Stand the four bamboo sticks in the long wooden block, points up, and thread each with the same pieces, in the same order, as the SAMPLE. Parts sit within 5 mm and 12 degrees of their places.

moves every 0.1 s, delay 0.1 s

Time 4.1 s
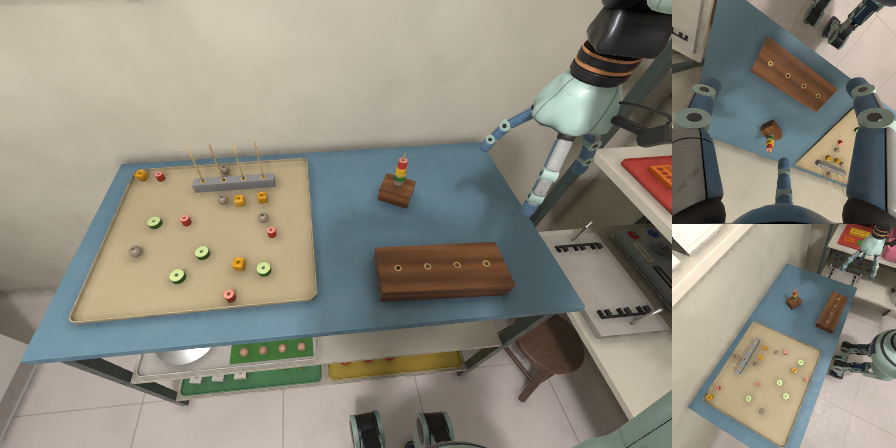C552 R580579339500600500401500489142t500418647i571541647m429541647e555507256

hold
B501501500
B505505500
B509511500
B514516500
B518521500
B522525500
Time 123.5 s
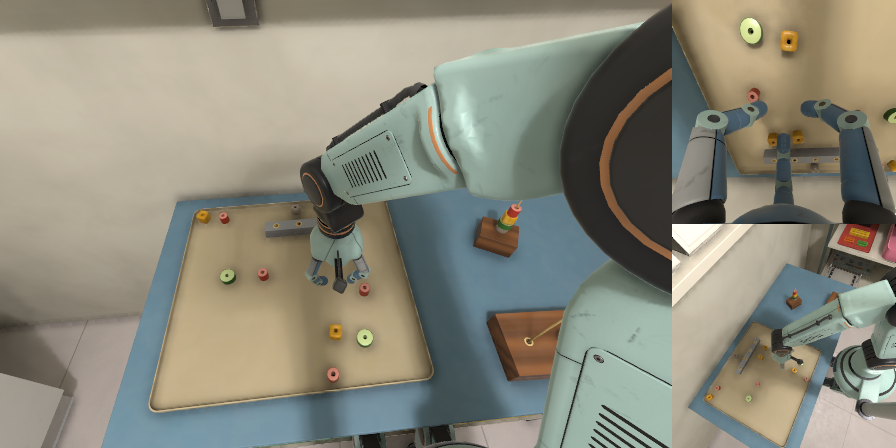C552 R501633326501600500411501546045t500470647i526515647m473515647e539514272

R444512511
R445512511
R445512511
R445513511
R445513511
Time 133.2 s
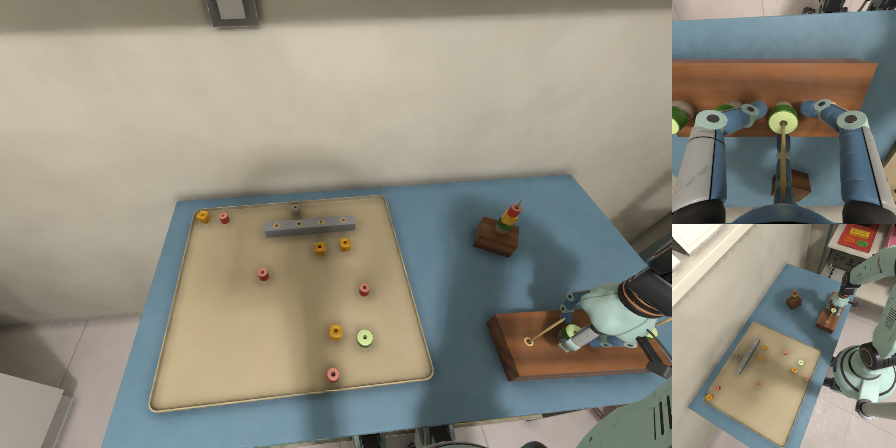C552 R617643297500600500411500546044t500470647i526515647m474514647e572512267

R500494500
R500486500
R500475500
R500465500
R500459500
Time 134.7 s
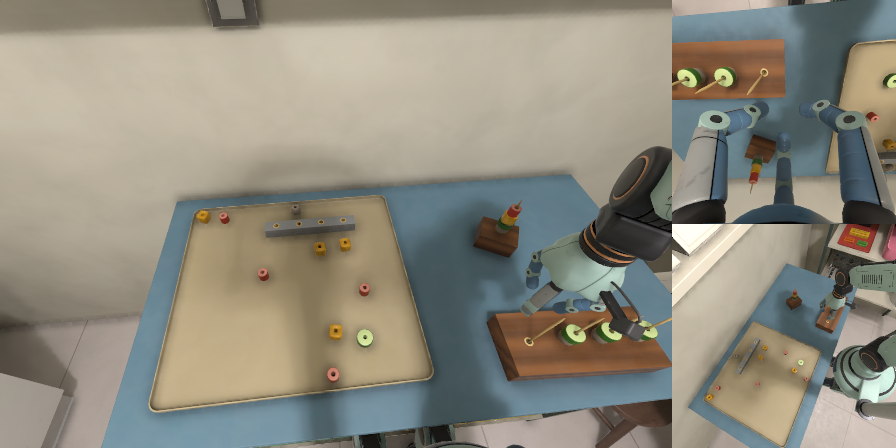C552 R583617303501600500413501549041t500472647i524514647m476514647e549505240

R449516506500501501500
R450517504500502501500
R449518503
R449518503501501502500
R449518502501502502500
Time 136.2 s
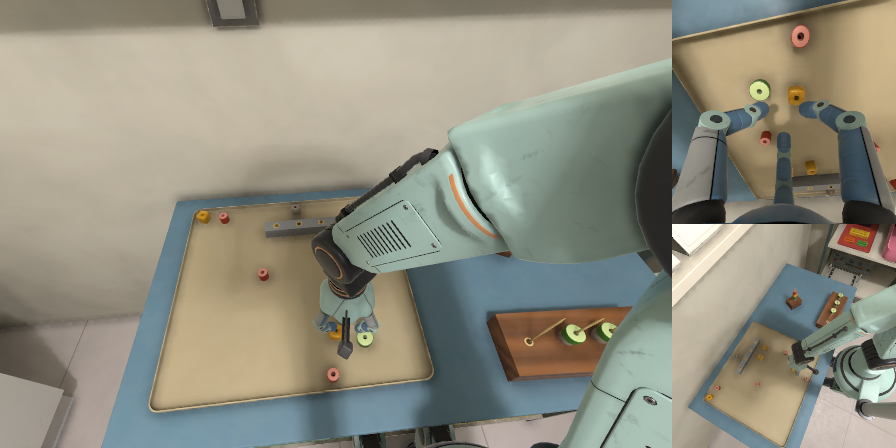C552 R505643304501600500417501556041t500472647i525514647m476514647e541511266

R491504500
R498502500
hold
hold
hold
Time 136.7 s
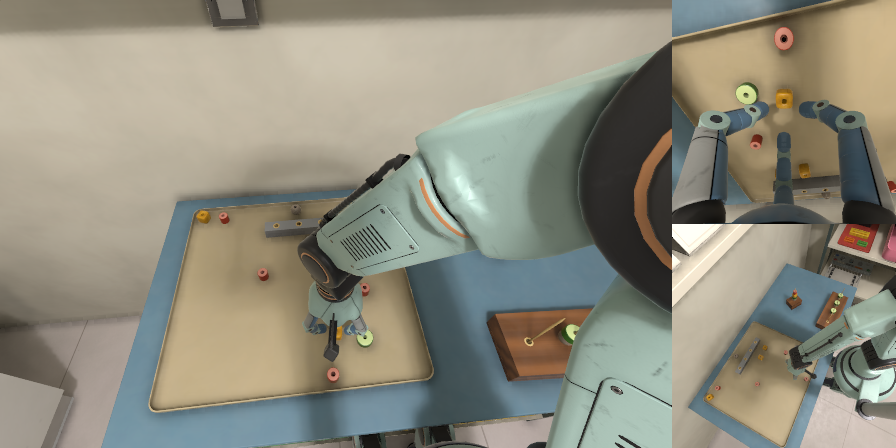C552 R503644304500600500417500556041t500472647i525514647m476514647e539512267

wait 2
R500506500
R500514500500499500500
R500523500500498500500
R500529500
R500526500
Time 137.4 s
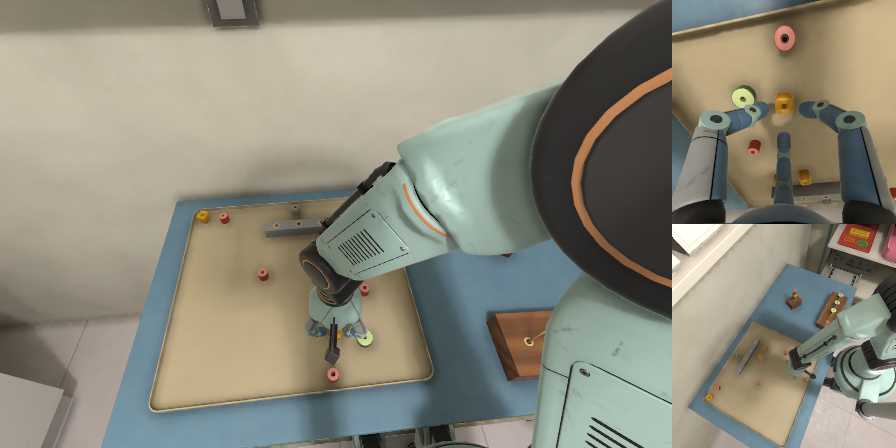C552 R503652304500600500416500555041t500472647i525514647m476514647e534516274

R500518500t500506500i495497500m505497500
R501510500i491495500m509495500
R500505500t500506500i496498500m505497500
Rt500506500i495497500m505497500
R500501500t500503499i498499499m503499499
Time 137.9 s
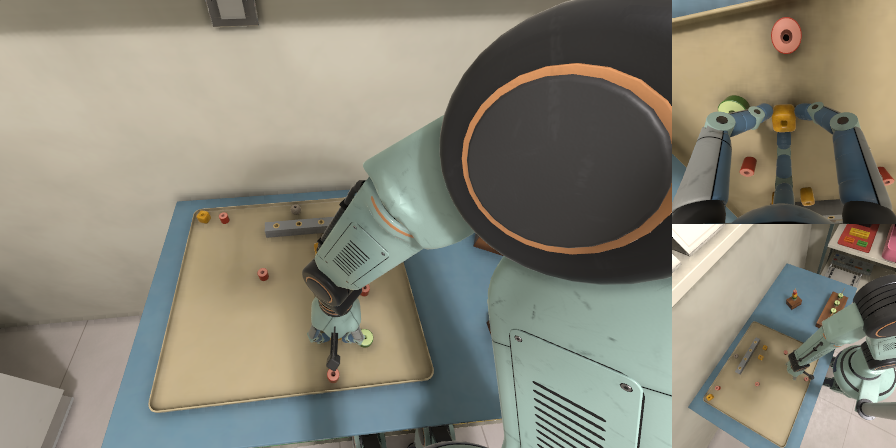C552 R503659304500600500416500555029t500477647i519511647m481511647e531519277

Rt500504498i495497498m505497498
Rm505497497
R500499500
R500494500m504498498
R501487500
R506482499
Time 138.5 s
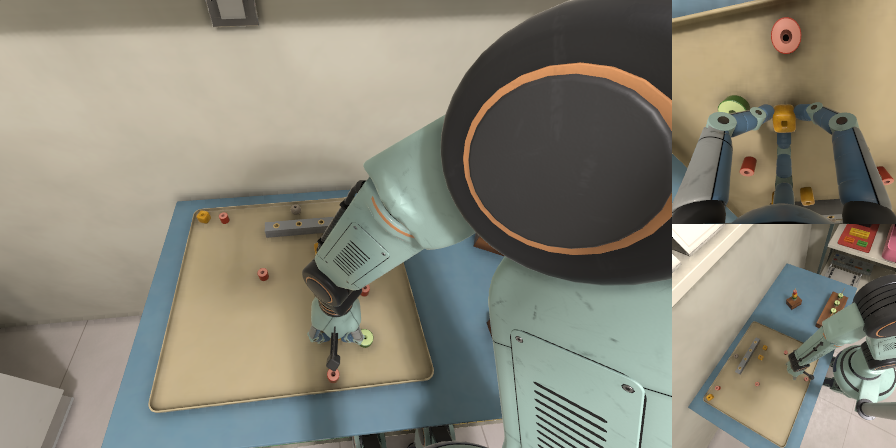C552 R503657304500600500416500555026t500479646i519511647m482510646e533517275

R513479500
R523477500500499500500
R531477500
R540479500
R547479500499499500500
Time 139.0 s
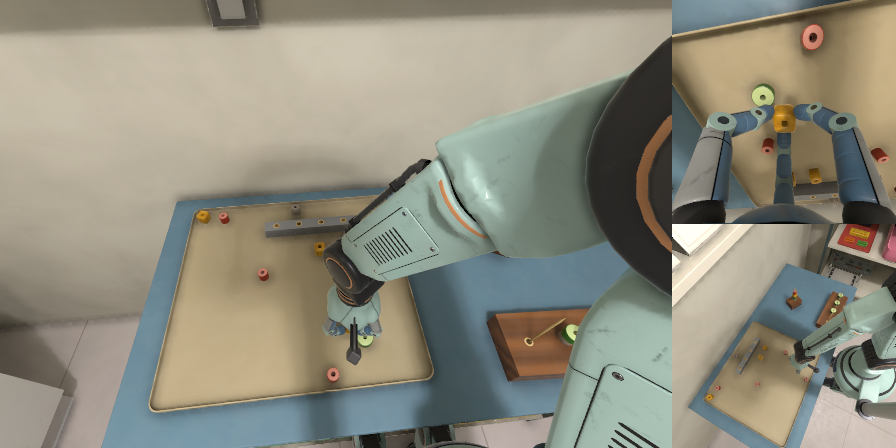C552 R515645304500600500416499554026t500479646i518510647m482510646e545510264

R550479499i495498498
R550479499500499499500
R549480500
R551479500500499498500
R552479500
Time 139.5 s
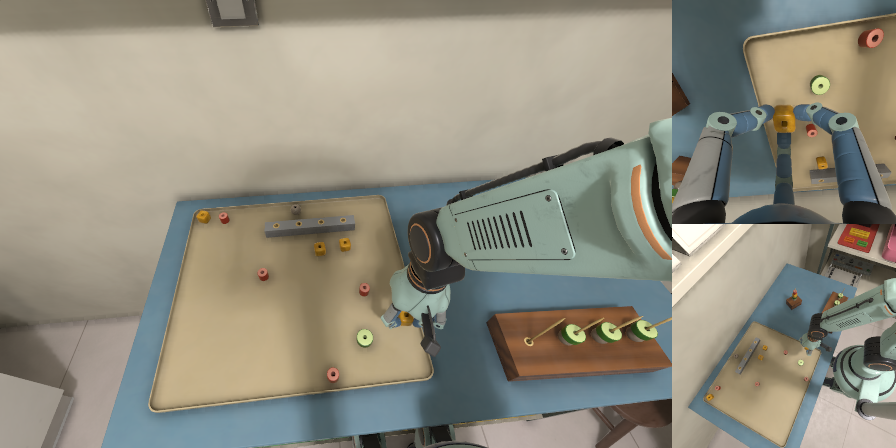C552 R539635304499600500415499553026t500479646i518510646m482510646e553506250

R551479500500499499500
R551479501500499499500
R552479501
R551479500499499498500
R551479500
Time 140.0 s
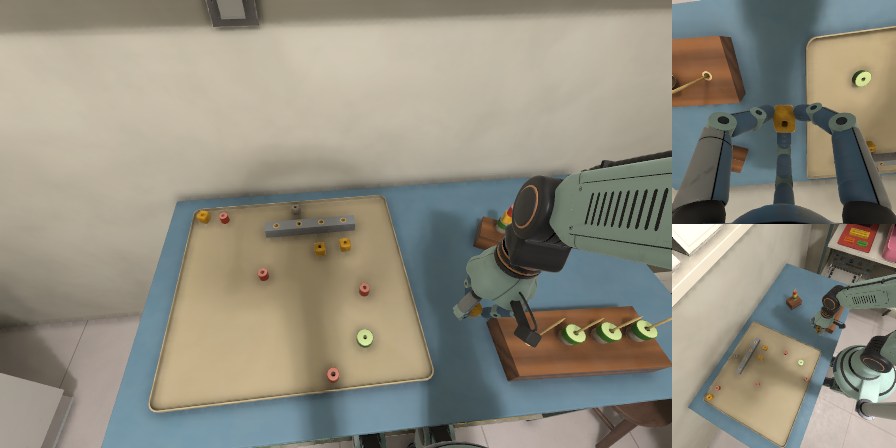C552 R566623304498600501414498551026t500479646i518510646m482510646e551505239

R552481500500499498500
R553483500500499499500
R554488500499499499500
R554493501499499498500
R555497501
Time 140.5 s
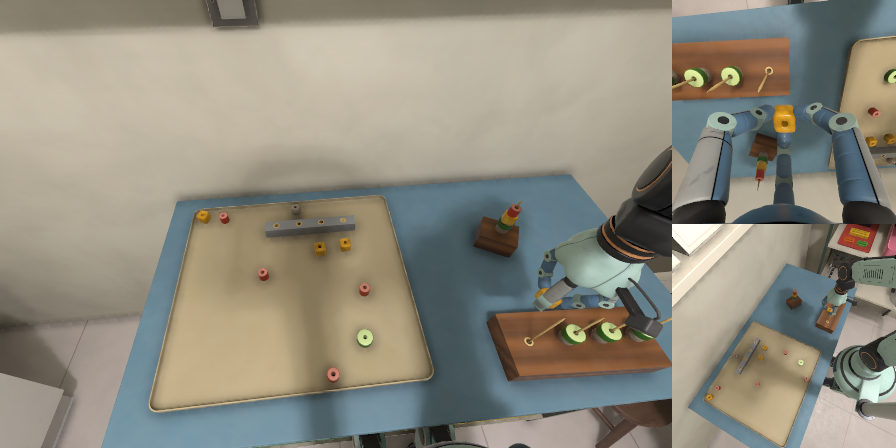C552 R597613303499600500413499549026t500479646i518510646m482510646e551505247

R556498500500499499500
R556499500
R557499500499499499500
R556500500
R555500500500499499500
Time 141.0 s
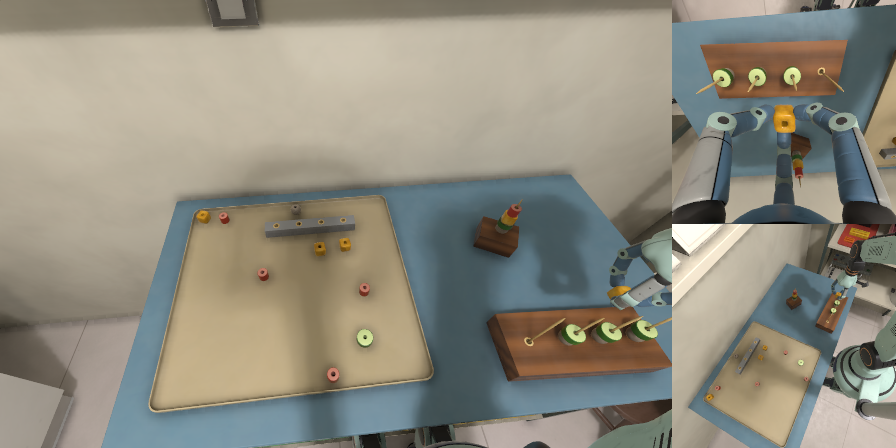C552 R624612303499600500412499548025t500479646i518510646m482510646e563508258

R552500500500498499500
R546500500
R534500501
R521500500
R510500500
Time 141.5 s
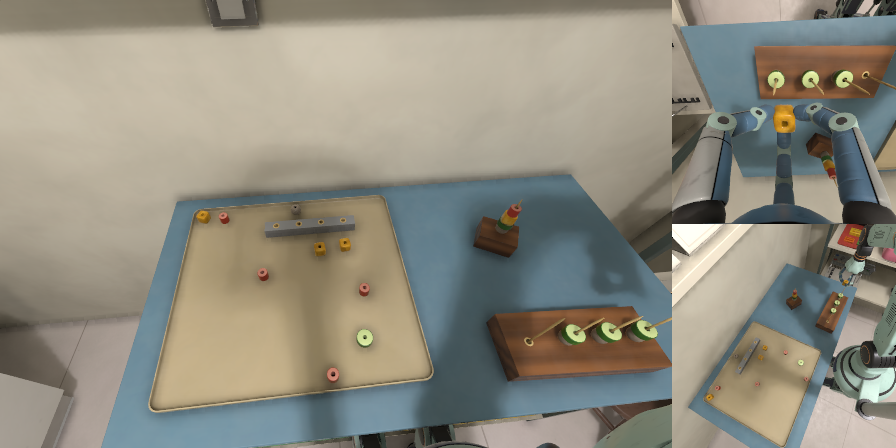C552 R649611302499600500411499546025t500479646i518510646m482510646e580513265

hold
R500500501500500499500
R500500500
hold
hold
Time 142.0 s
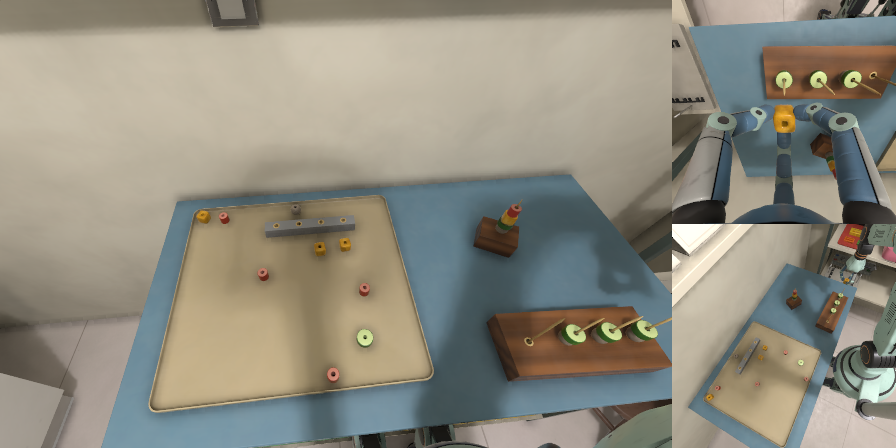C552 R652611302500600500411500546025t500479646i518510646m482510646e581514266

hold
R500505497
R501510493
R501513492
R500514493
R500514496
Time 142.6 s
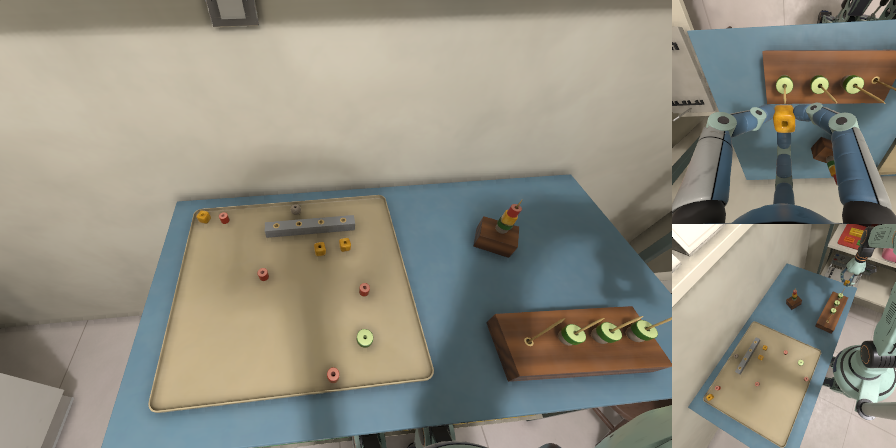C552 R652616300500600500411500546025t500479646i518510646m482510646e583514266

R500514499
R500520500
R501527500
R501532500
R501531501t500501499i497499498m502499499
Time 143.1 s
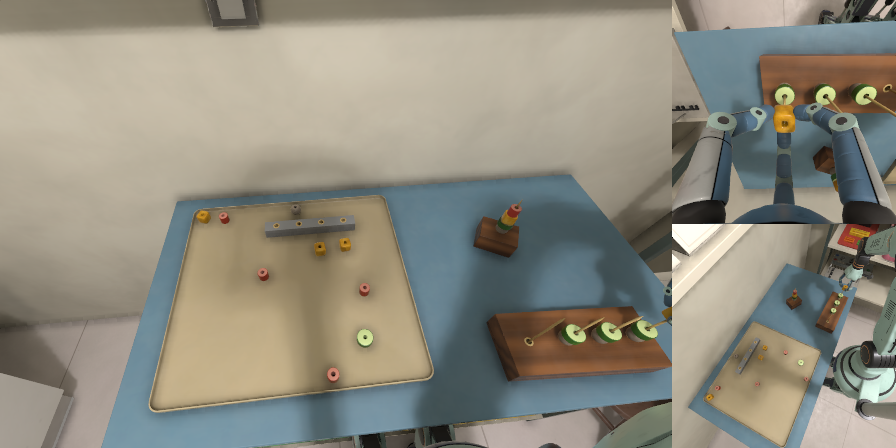C552 R652627299500600500411500546025t500479646i518510646m482510646e588518269

R500524500t500501500i499500500m501500500
R499516500t500499500i501501500m499501500
R499507500t500497500i503502500m497502500
R500502500t500495500i505502500m496503500
Rt500494500i506503500m494503500
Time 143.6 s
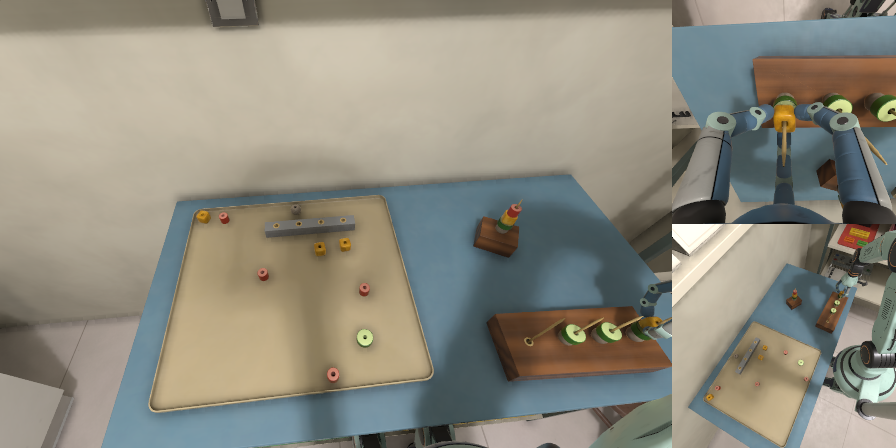C552 R652637299500600500411500546030t500477646i520512646m480511646e591520271

Ri504502500m496502500
R500499500
R500493500i501501500
R500485500
R500473500
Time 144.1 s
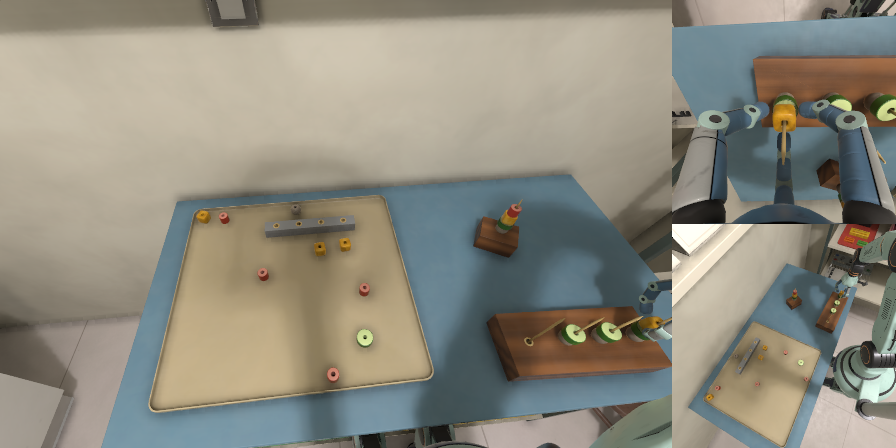C552 R652635299500600500411500546040t500472646i524514646m476514646e589519270

R500463500
R496461502
R490464505500501500500
R478475510500505500500
R467486514500510501500
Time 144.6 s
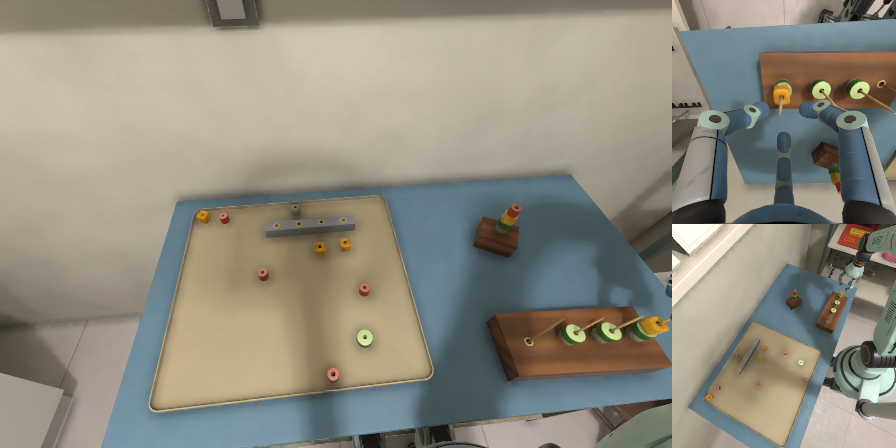C552 R650618300500600500411500546040t500472646i525514646m476514646e582514266

R458496517500513501500
R452502520500514500500
R449505521500514500500
R448508522500514501500
R449510521500514501500
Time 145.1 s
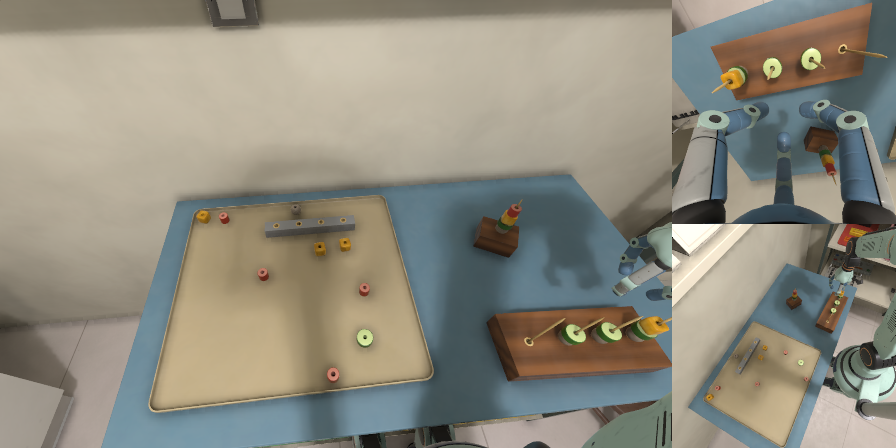C552 R625616311501600500426501567040t500472646i525514646m476514646e566510263

R450512521500514501500
R450512521501514501500
R450512522501514501500
R450512521501513501500
R449513521500514501500
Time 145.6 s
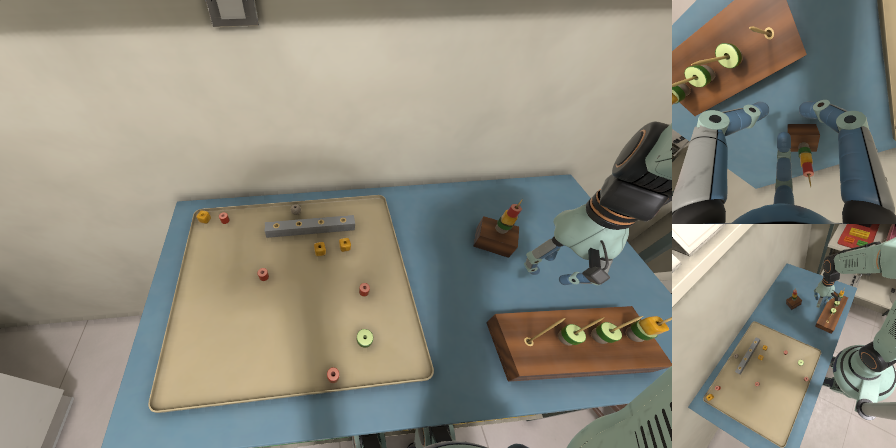C552 R598622323501600500446501584040t500472646i525514646m476514646e560509263

R449513522500514501500
R450513522501513501500
R450513522501513501500
R450513521501514501500
R449513522500514501500
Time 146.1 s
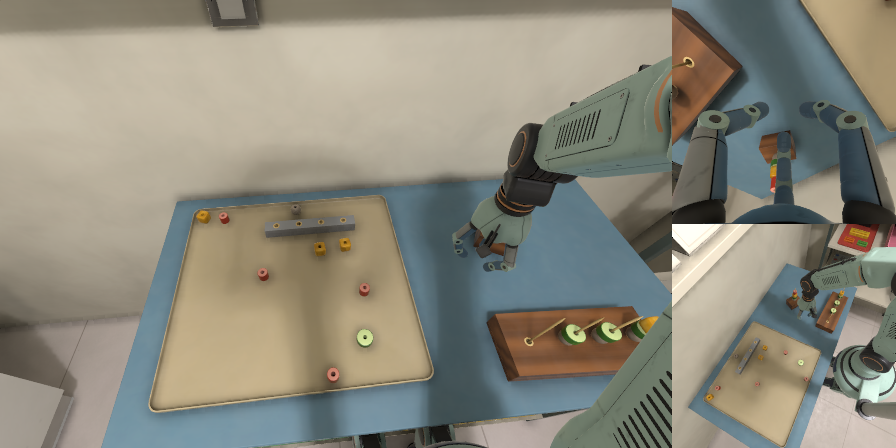C552 R570629335501600500469501595040t500472646i525514646m476514646e556511270

R450512522500514501500
R450513522501514501500
R450513522501513501500
R450513522501513501500
R450513522501514501500
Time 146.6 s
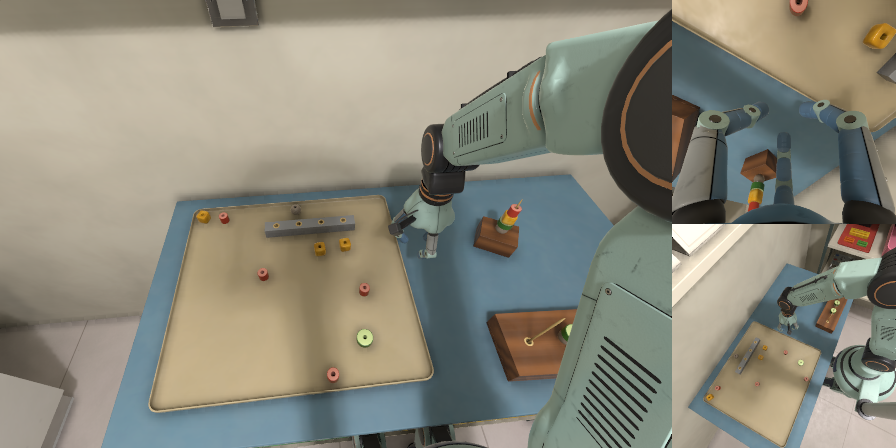C552 R545635345501600499493501600040t500472646i525514646m476514646e550516279

R449513522501514501500
R450513521500513501500
R453513521500513501500
R459511519501512501500
R470508514501508501500
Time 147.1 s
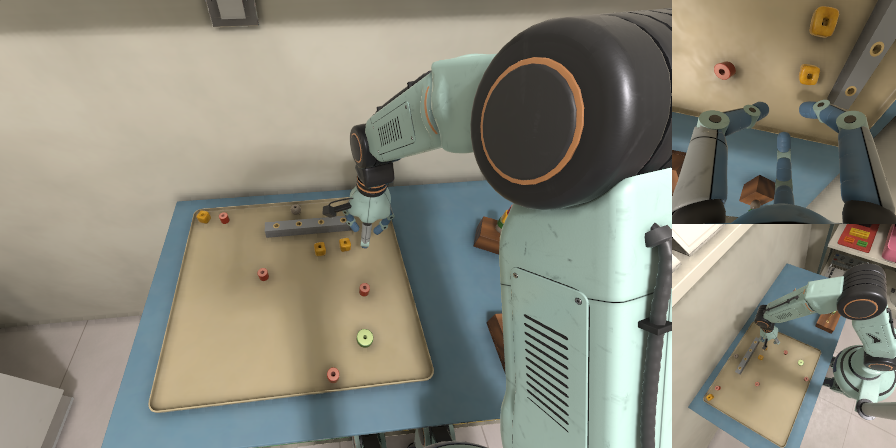C552 R516642357501600499520500598040t500472646i525514646m476514646e538528293

R482505508500505501500
R491503504
R497501501
R500500500
hold
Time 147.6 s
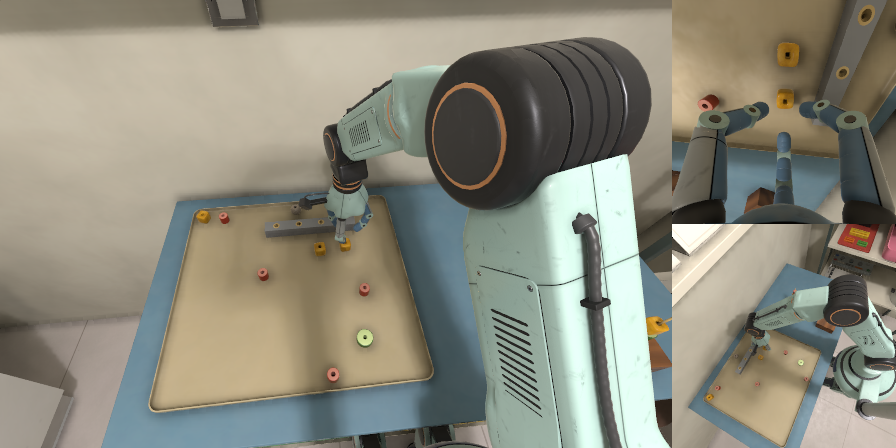C552 R509644361500600499527501596040t500472646i525514646m476514646e535530296

hold
hold
hold
R500507500
R500514500500499500500
R500523501
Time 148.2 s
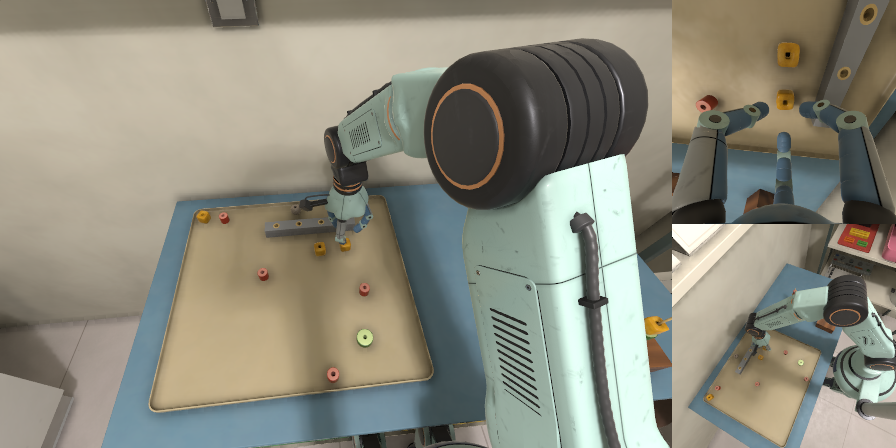C552 R509646361500600500527500596040t500472646i525514646m476514646e535531296

R501529501501499500500
R501526500
R500518499500499500500t500505500i496497500m505497500
R500510500t500502500i499499500m501499500
R500506500t500504499i495497499m505497499
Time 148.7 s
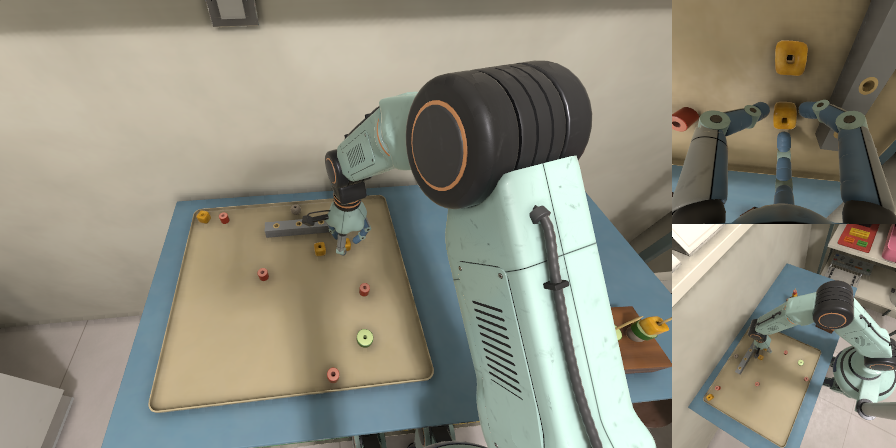C552 R509658361500600500525500597037t500474646i523513646m478513646e533536301

Rt500504500i496498500m504498500
hold
Rt500503501i497498501m503498501
Rt500499500i500499500m501500500
Rt500503499i496497498m504498498
Rt500503498
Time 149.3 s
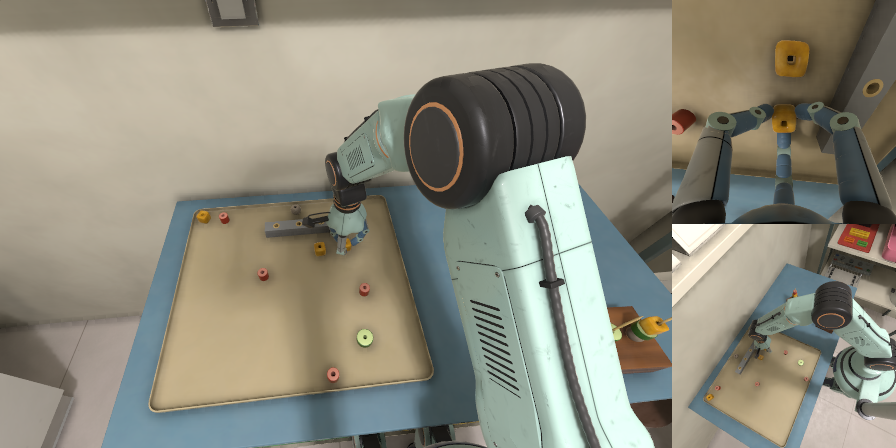C552 R509659361500600500525500597029t500477647i520511647m482511647e533537302

Rt500505498i495497498m504497498
hold
Rt500504499
hold
hold
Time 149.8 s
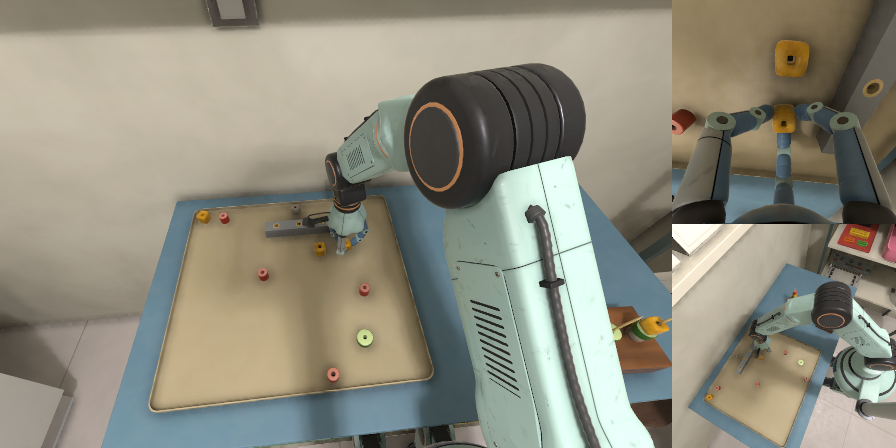C552 R509659361500600500525500597026t500479646i519510646m483510646e533537302

R500494500t500503499i496499499m503498499
R500486500
R503480498
R507476497i497498499
R516475493500496500500
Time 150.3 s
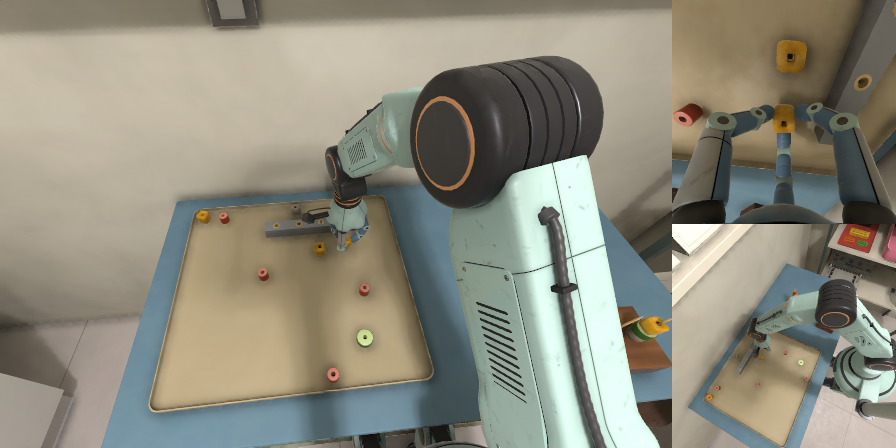C552 R510652360500600500525500597026t500479646i518511646m482510646e535532298

R525476488500491500500
R536479483500488500500
R544483480500486500500
R548485478499485499500
R549485477499485499500i496497498m504498498
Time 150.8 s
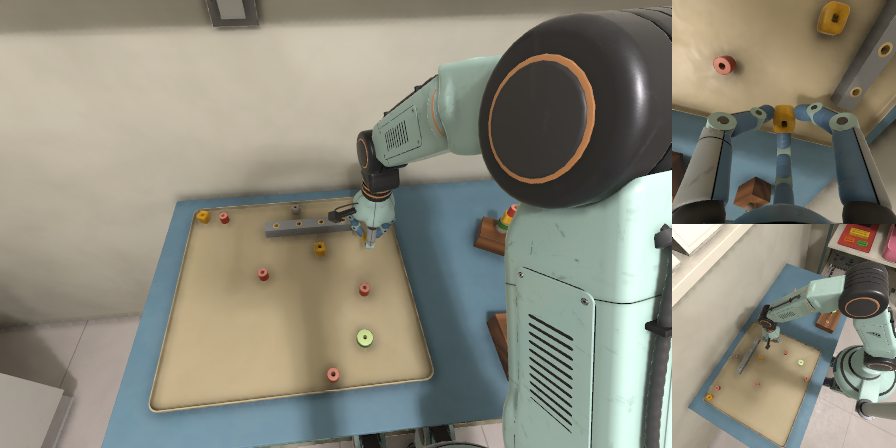C552 R528641352499600501505499600026t500479646i518511646m482510646e545521286

R548486478499485499500
R549485478500485499500
R548485478500485500500i496498499m504498499
R548485477499485500500
R548486477499485499500
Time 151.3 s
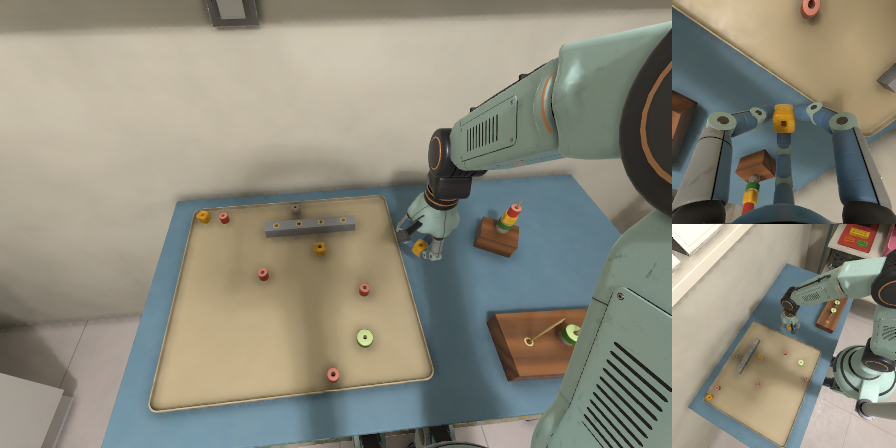C552 R554633340499600501477499597025t500479646i518510646m483510646e554513272

R549486478499485499500
R549485478499485499500
R549485478500485499500
R549485477500485499500
R548486477499485499500
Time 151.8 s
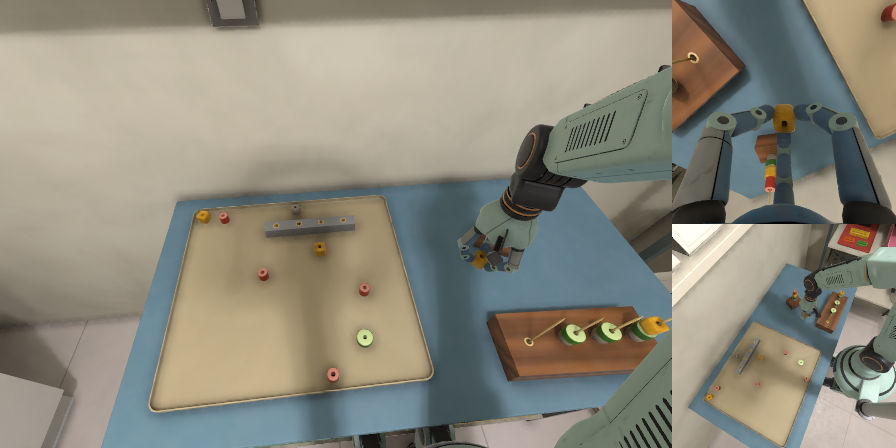C552 R578626328499600501453499588025t500479646i518510646m483510646e557509263

R548486479499485499500
R549485479499485499500
R549485478499485499500
R549486478500486499500
R550487478500486499500
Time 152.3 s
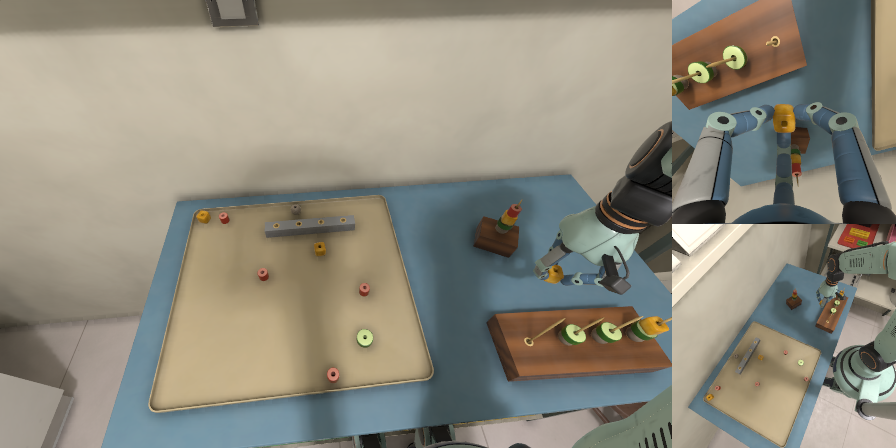C552 R607617314499600501428499569025t500479646i518510646m483510646e560508258

R549489478499485499500
R547492479499485499500
R542494481499487499500
R531496486499491499500
R519498492500495499500
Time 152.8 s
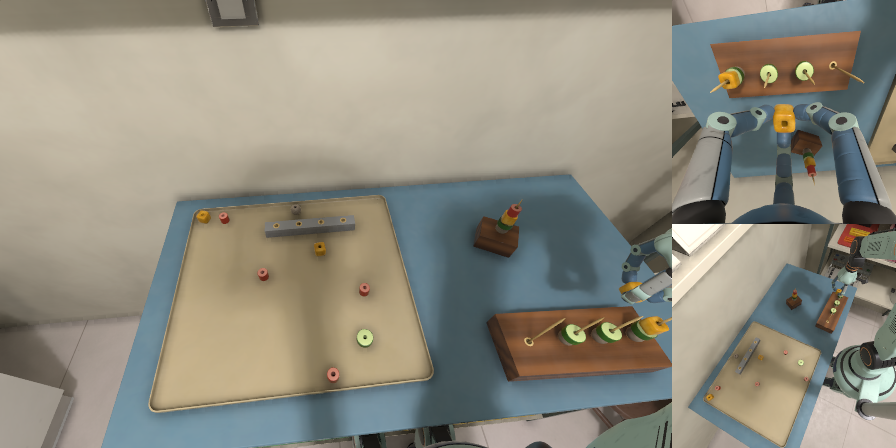C552 R629612304499600500413499550025t500479646i518510646m483510646e567509260

R509499497500497499500i496499498m502499499
R503500499
hold
hold
hold
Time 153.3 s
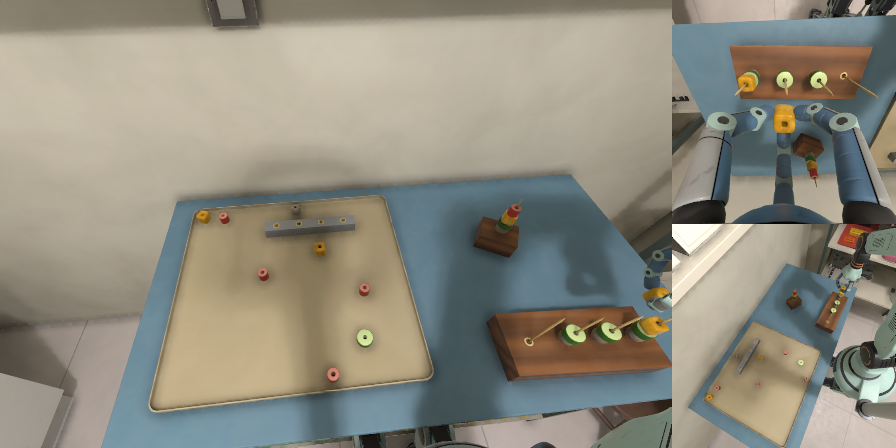C552 R635611302500600500411500545025t500479646i518511646m482510646e569509261

hold
hold
R499505496
R498510493
R498513492
R498514493
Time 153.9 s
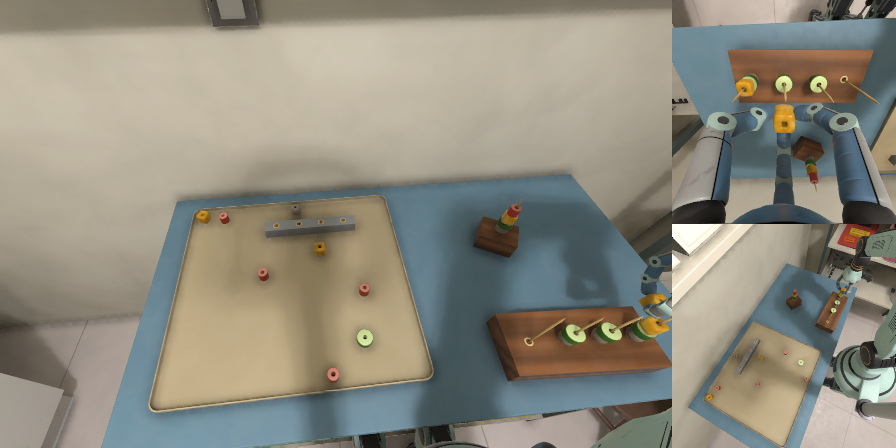C552 R634615299500600500411500545025t500479646i518511646m482510646e569509261

R499514496i497498499m504498499
R500514499
R500520500
R501527501
R502531501
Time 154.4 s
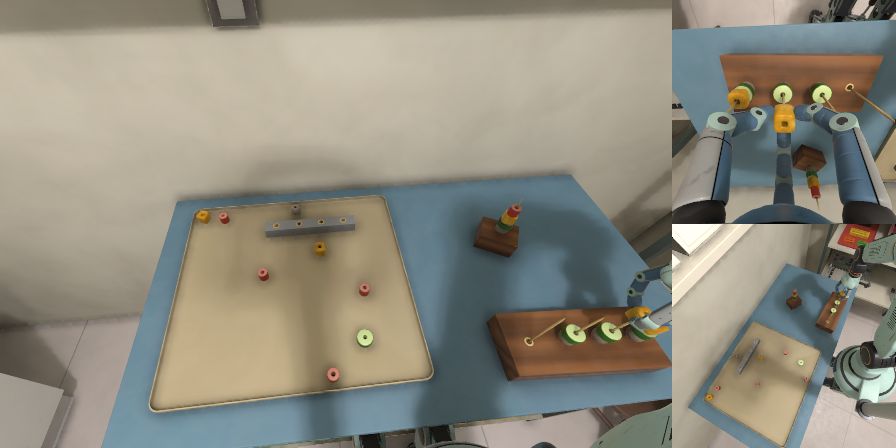C552 R634625298500600500411500545025t500479646i518511646m482510647e574511264

R502532500t500502500i498499499m503499499
R501525500t500501500i499500500m501500500
R500516500t500499500i501501500m499501500
R499507500t500497500i503502500m497501500
Rt500494500i504502500m495502500
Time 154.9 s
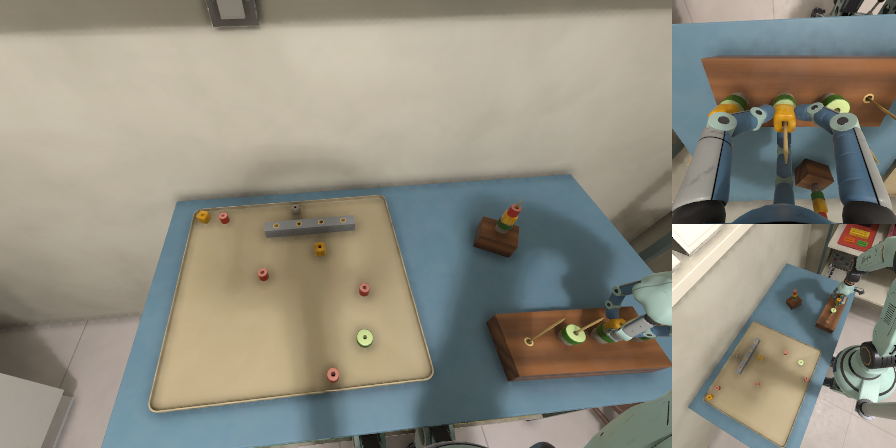C552 R634637298500600500411500545027t500479646i519511646m482511647e579514268

Rt500493500i506503500m494504500
Rt500495500i504502500m495503500
hold
R501499500
R501494500
